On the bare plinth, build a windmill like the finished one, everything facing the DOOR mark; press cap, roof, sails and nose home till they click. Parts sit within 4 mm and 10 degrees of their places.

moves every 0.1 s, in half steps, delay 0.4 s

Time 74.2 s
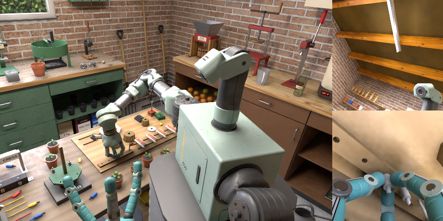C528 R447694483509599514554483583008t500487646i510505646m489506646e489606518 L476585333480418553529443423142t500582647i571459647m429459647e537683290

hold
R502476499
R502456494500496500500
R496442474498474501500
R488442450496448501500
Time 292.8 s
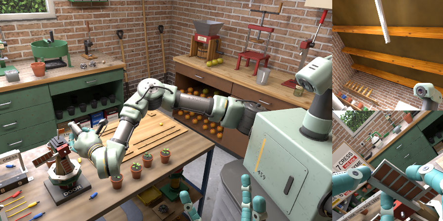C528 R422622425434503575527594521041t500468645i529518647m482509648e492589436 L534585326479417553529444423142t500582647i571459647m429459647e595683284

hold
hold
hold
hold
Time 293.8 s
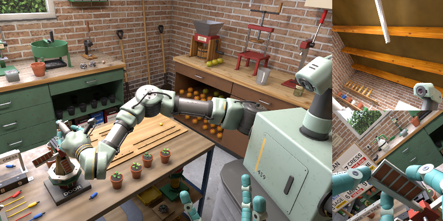C528 R417620424433500574525594523041t500468645i529518647m482509648e491593435 L534585327480418553529443423142t500582647i571459647m429459647e595682284

R492500498
R480504496497498497500
R470510497
R468510503495498494500
R472508510
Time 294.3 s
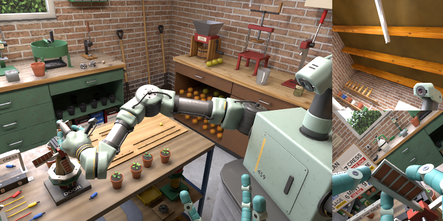C528 R417620424433500574525594523041t500468645i529518647m482509648e492593436 L534585327480418553529443423142t500582647i571459647m429459647e595682284

R481504513
R492500512
hold
R503498503
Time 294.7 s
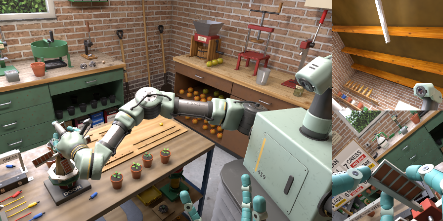C528 R411622424433503574527594522041t500468645i529518647m482509648e491594433 L534585327479417553529443423142t500582647i571459647m429459647e595682284

hold
hold
hold
hold
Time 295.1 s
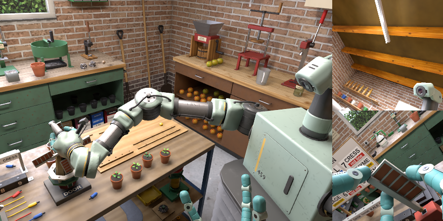C528 R409622426432503574528594521041t500468645i529518647m482509648e491594433 L534585327480418553529443423142t500582647i571459647m429459647e595682284

R504500501
R505504504
R505508504
R505510504
R505510504
R505510504
hold
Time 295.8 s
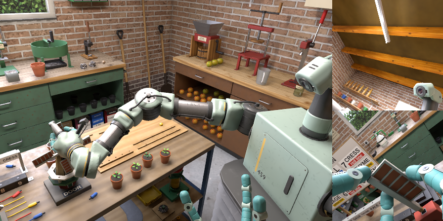C528 R409623426432503574528594521041t500468645i529518647m482509648e491595434 L534585327480418553529443423142t500582647i571459647m429459647e595682284

hold
hold
hold
R506506502t500500502i499497500
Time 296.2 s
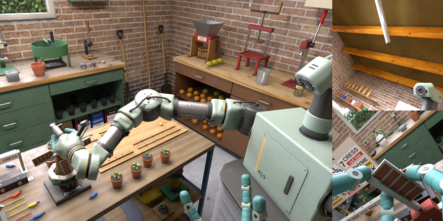C528 R410625426432503574528594521041t500468645i529518647m482509648e491596434 L534585327480418553529443423142t500582647i571459647m429459647e595682284

R508516502i498495500
R507524504t500500502i497494499
R509528505t500502501i493494498m506499498
R506528506499500498500t500506499i490496497m505500498
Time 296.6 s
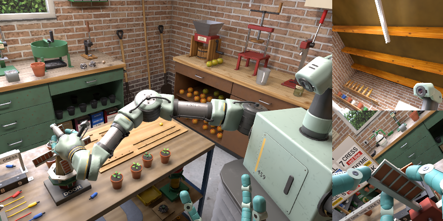C528 R410626426432503574528594521041t500468646i529518647m482509648e491596434 L534585327480418553529443423142t500582647i571459647m429459647e595682284

R506526506t500513496i488500497m504501499
R505522506
hold
hold
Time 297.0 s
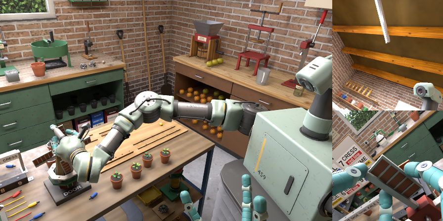C528 R410628426432502573527594522044t500461649i531512647m483506647e491599434 L534585326480417553530444423142t500582647i571459647m429459647e595682284

hold
R503516505t500509498i499503500m504501499
R501508504t500504499i499502500m502501499
R498496501t500501500i499500500m499500500
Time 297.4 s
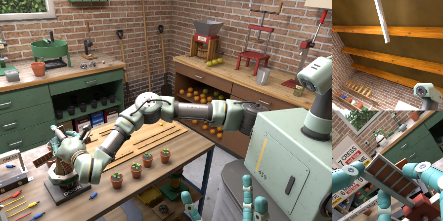C528 R411629427432502573526594522044t500459649i529513646m482505647e491599434 L535585326480417553530444423142t500582647i571459647m429459647e595682284

R496484499t500501500i500499500m498501500
R495474496501500498500t500499500i502500500m497502500
R490476486507500492500t500497500i503501500m497502500
R480484477516500482500t500494499i507505500m490508500
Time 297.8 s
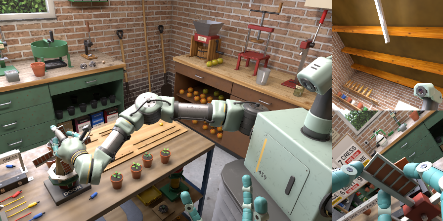C528 R410629426432503573527594522047t500457648i530514647m482505646e491599434 L534585326480417553530444423142t500582647i571459647m429459647e595682284

R472502468531500466500t500494499i507507500m481515500
R467514463543498455500t500499499m484513500
R469522465546498451500t500504499i502504500m490509500
R475520471543498455500
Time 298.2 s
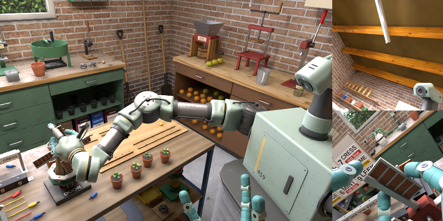C528 R408627425432504574530593523053t500455649i533515647m479506647e491597431 L534585327480418553529443423142t500582647i571459647m429459647e595682284

R482518482534500464500
R491512489525500474500
R497506495
R501500498506498494500
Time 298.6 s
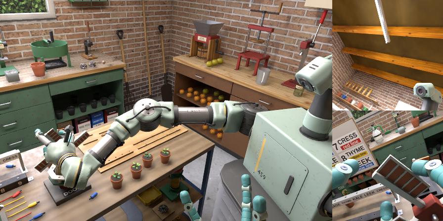C528 R402629419433504574552574542072t500454647i538521647m462521647e491602419 L534585326479417553529444423142t500582647i571459647m429459647e595682284

hold
hold
hold
hold
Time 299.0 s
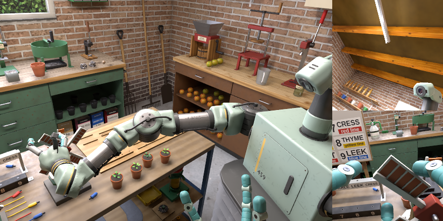C528 R400632417434503575562559552072t500455647i538522647m462521647e492605414 L534585326480417553529444423142t500582647i571459647m429459647e595682284

hold
R518498489
R530494476
R540476466
R539454468
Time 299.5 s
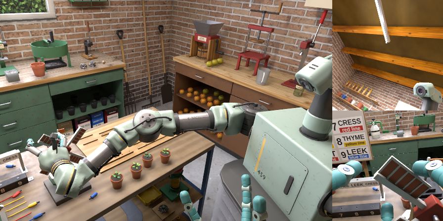C528 R400632417433503575562559552072t500455647i538522647m462521647e492605414 L534585327480417553529443423142t500582647i571459647m429459647e595682284

R528434477
R516428488
R507436498
R506450502
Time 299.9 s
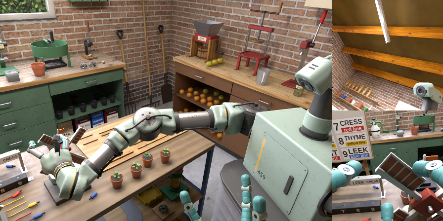C528 R404629412433503574561559552072t500456647i538522647m462521647e492602415 L534585326480417553529443423142t500582647i571459647m429459647e595682284

R505472504
hold
hold
R504496501
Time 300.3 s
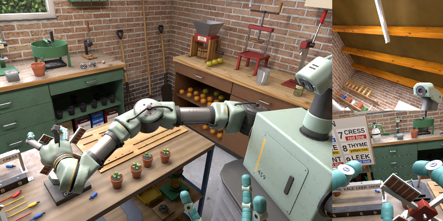C528 R406618410433503574562559552072t500456647i538522647m462521647e492595416 L534585326480417553529444423142t500582647i571459647m429459647e595682284

hold
R504496501
R504488501e500500492 L502488501e496492501
R504474501e500484494 L502474501e496478501
R505456504e500466494 L503454503e494460500
R505440504e502450494 L503440503e490446497
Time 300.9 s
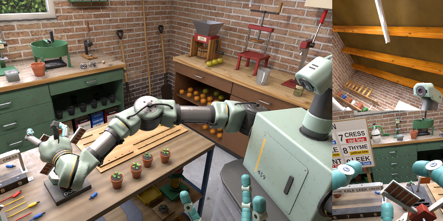C528 R406617410433503575562559552072t500456647i538522647m462521647e492594417 L534585326480417553529444423142t500582647i571459647m429459647e595682284

R505434504e502446494 L503434503e489440495
R506438502e500448492 L504438501e492442498
R504442501e500452492 L502442501e496446501
R504446501e500454492 L502446501e498446501
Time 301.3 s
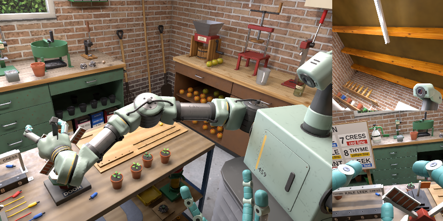C528 R406611410433503575562559552072t500456647i538522647m462521647e492589417 L534579327480417553529444423142t500582647i571459647m429459647e594677283

R503446503e500454492 L501446502e498448501
R505448504e500456492 L503448503e499448502
R505454504e500458492 L503454503e503452505
R506466502e501468490 L504466501e508460509
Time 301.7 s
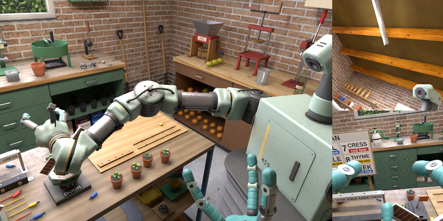C528 R406600410433503575562559552072t500456647i538522647m462521647e492579417 L534569326480417553530444423142t500582647i571459647m429459647e594667283

hold
R504494501
hold
hold
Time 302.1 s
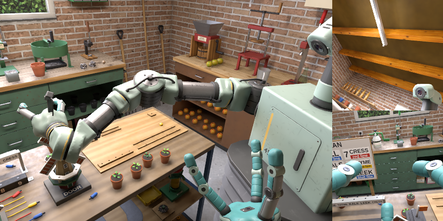C528 R406593411433503575562559552072t500456647i538522647m462521647e492571417 L534561327480418553529443423142t500582647i571459647m429459647e594659283

hold
hold
L503496503 B501498500
B503488500
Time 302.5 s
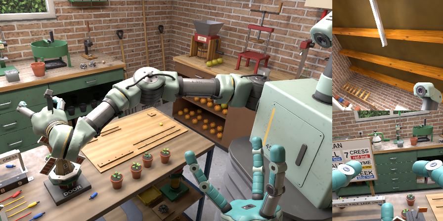C528 R406593410433503575562559552072t500456647i538522647m462521647e492570417 L534561326479417553530444423142t500582647i571459647m429459647e595658284

B507473500
B511458501
B514449501
B515445501
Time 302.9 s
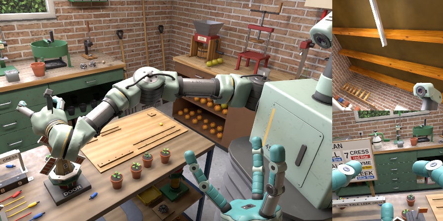C528 R406592411433503575561559553072t500456647i538522647m462521647e491570418 L534560327480417552530444423142t500582647i571459647m429459647e594658285

B515448500
B512456501
B508470501
R518486482 B504486500
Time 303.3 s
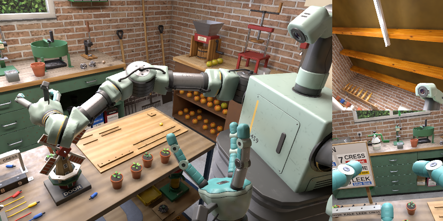C528 R396593427433504575562559552072t500456647i538522647m462521647e483570431 L524560343479418553530443423142t500582647i571459647m429459647e586658297

hold
hold
hold
hold
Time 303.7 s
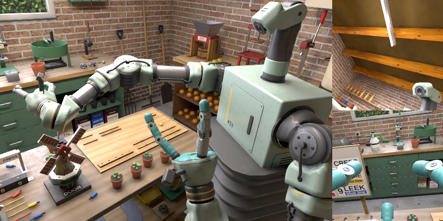C528 R386593442433504574561559552072t500456647i538522647m462521647e473570446 L514560359479418553530443423142t500582647i571459647m429459647e577658314

hold
hold
hold
hold
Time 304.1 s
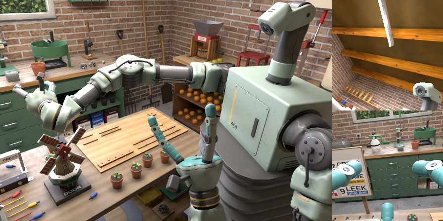C528 R388592439433503574561559553072t500456647i538522647m462521647e473570446 L516560355480417552530444423142t500582647i571459647m429459647e577658314

hold
hold
hold
hold
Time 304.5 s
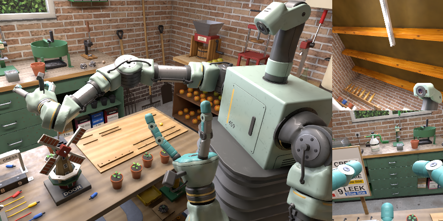C528 R387592441433503574561559552072t500456647i538522647m462521647e473570447 L515560357479418553530443423142t500582647i571459647m429459647e576658314

R509510519492500500500t500508500i493496500m507497500
R517522534481502500500t500512500i489494500m511494500
R527540561466504500500t500513500i489494500m511494500
R536556580454508500500t500513500i489494500m511494500
